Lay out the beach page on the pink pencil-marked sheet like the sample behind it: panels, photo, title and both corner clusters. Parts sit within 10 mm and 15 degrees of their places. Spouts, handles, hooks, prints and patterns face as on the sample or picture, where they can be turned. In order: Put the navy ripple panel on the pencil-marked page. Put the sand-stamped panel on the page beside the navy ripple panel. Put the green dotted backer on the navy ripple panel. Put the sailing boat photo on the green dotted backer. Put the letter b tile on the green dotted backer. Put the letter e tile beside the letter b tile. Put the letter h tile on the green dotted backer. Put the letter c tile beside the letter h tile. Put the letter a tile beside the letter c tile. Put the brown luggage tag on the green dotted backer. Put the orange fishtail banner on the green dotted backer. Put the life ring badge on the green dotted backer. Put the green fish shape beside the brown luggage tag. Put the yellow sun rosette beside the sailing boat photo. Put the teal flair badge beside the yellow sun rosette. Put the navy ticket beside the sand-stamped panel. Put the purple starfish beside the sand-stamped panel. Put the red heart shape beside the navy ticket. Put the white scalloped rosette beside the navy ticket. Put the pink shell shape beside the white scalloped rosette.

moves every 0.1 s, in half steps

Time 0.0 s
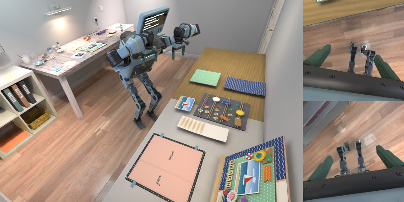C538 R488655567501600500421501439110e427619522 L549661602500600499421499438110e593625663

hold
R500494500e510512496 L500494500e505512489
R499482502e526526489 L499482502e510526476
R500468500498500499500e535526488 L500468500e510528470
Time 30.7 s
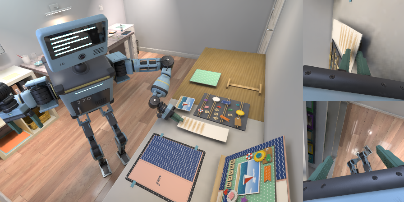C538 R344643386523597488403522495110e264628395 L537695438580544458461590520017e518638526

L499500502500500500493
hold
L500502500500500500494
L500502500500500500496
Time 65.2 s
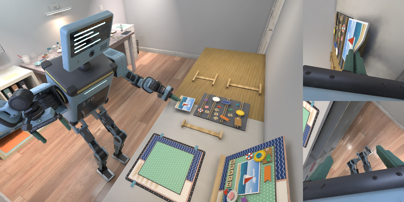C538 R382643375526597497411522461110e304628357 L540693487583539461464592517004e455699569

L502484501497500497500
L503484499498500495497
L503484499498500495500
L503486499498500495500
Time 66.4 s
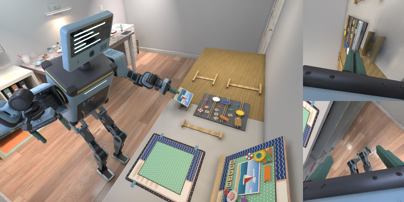C538 R382643375526597497411522461110e304628357 L537676488585534460469594515003e460697570

L495480502e508494501
L497490501e504498500
Le502500501
hold
hold
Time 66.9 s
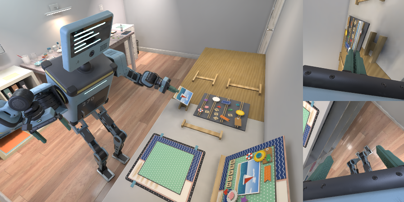C538 R382643375526597497411522461110e304628357 L536674488585534460469594515003e461696570

L501500492
L500500483
L499500470500502500500
L501498455
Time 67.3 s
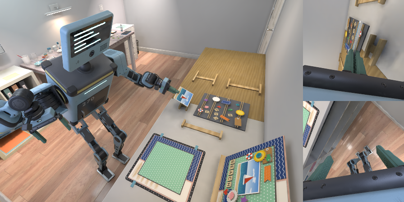C538 R382643375526597497411522461110e304628357 L536674485585534460469594515003e463697567

L501500440
L499500428
L498500419
L498500415
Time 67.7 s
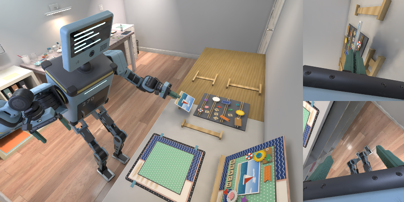C538 R382643375526597497411522461110e304628357 L536674470585534459469594515003e469700552

L494500413
L492500413499502502500
L490502414
L488502413
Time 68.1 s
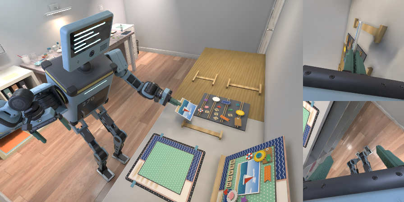C538 R382643375525597497411522461110e304628357 L535674451584535459469594515003e472701533

L485504414502500501500
L485504414
L483504415500502500500
L478504416
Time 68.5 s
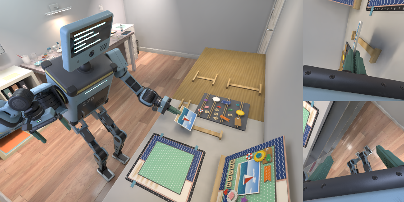C538 R382643375525597497411522461110e304628357 L532675432584535459468594516003e472700516

L476504415499502502500
L474504416
L471506417
L469506418
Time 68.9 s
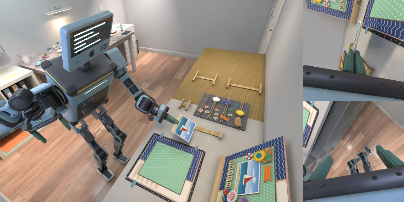C538 R382643375525597497411522461110e304628357 L526676414583536458468593516003e469698501

L466508419502502501500
L463508420
L460508423
L457508424
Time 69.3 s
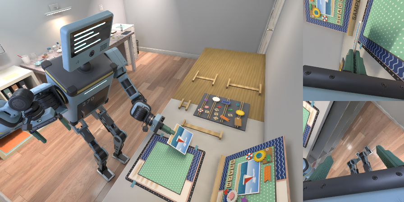C538 R382643375525597497411522461110e304628357 L518678397583537458468593517003e464694487

L455510425499502502500
L452512427
L450512432
L450512437e479470457
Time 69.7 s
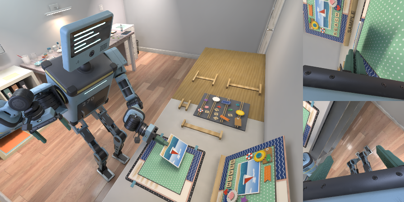C538 R382643375525597497411522461110e304628357 L508680381583537458467593517003e457689476

L456518448501502503500e495468465
L466526460502502505500e502472475
L481536477503502508500e505482487
L493540491505500509500e502494494
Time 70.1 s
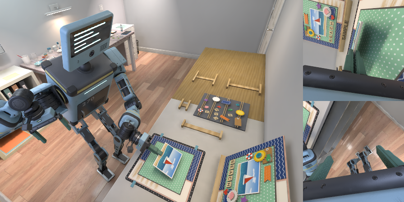C538 R382643375526597497411522461110e304628357 L501685372581540457465592519003e456683470

L498534499e500502500
L498522499502500505500
L500510500
hold
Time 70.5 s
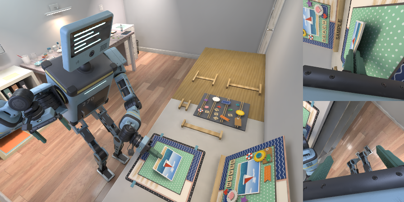C538 R382643375526597497411522461110e304628357 L500691372580544458461590520003e456683470

hold
hold
L501502503
L503504503502500501512
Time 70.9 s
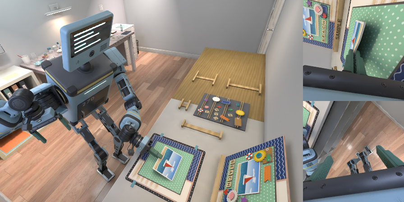C538 R382643375526597497411522461110e304628357 L501691372580544459461590521003e456683470

L501508503506500507500
L500512500509498515500
L496518500510500519500e504484491
L495520502508500518500e513484495
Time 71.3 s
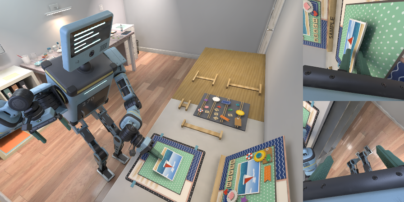C538 R382643375526597497411522461110e304628357 L500694372574555462452584526016e456681469

L494514504511500522500e512480492
L491508505514500525500e512474487
L484500507512500524500e513472488
L481500510512500522500e508478490
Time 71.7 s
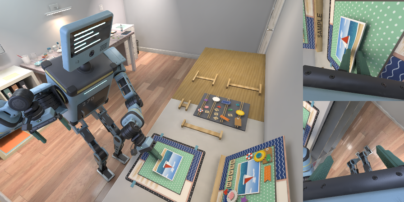C538 R382643375526597497411522461110e304628357 L498696374564570467438572532016e459676467

L482500508511500520500e504482491
L484500507507500516500e505488493
L491500505503500508500e505494498
hold
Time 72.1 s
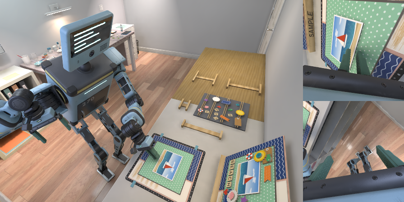C538 R382643375526597497411522461110e304628357 L495696375557577471432564536015e460674466

hold
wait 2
L499488502
L497474503
L492454503
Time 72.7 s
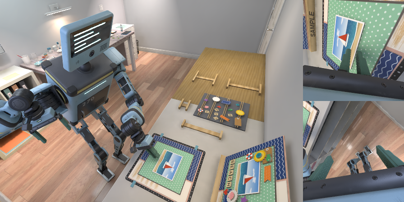C538 R382643375526597497411522461110e304628357 L495693375557577471432564535015e460673465

L488442504e514474493
L490448504e519470495
L494466504e514480497
L497484501
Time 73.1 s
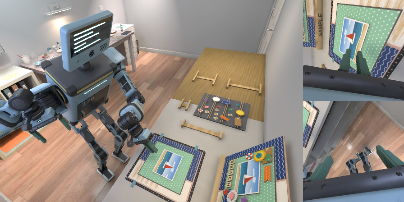C538 R382643375526597497411522461110e304628357 L493683376557576470432565535015e463668464

hold
hold
hold
B502502498
